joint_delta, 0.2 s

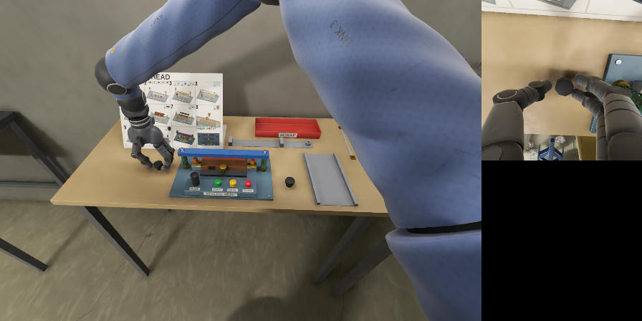R joints 117 -11 -124 86 -52 28 -74, 718 270 26, 0 0 -100, -12 -99 0, 37, tips 0 -29 176, 15 32 178, -15 30 178. Torso joints 605. Base. Head -4 43. Camera 139 -6 575, 72 -5 -69, -7 -100 0

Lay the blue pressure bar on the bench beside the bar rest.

R500500500500500500500505t500496500i500500500m500502500
